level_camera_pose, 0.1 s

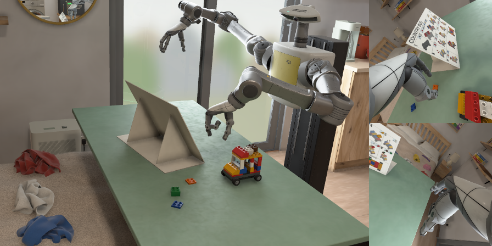R -34 420 2280, 0 100 0, -92 0 -38, 104, tips 9 -10 133, 25 112 135, 6 113 135, -11 113 131. L 152 563 1433, 1 100 1, 90 0 -44, 27, tips 14 -21 134, 16 -80 135, 7 -47 80, -11 -43 71. Base. Camera 749, 2 34 94, 100 -6 0
R492605820500600500408500462104t500500500i500500500m500500500r500500500 L538641608501600501590500456027t500500500i500500500m500500500r500500500 B500500500

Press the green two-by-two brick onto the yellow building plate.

R491605820 L528644604500600500596500472027r500499499
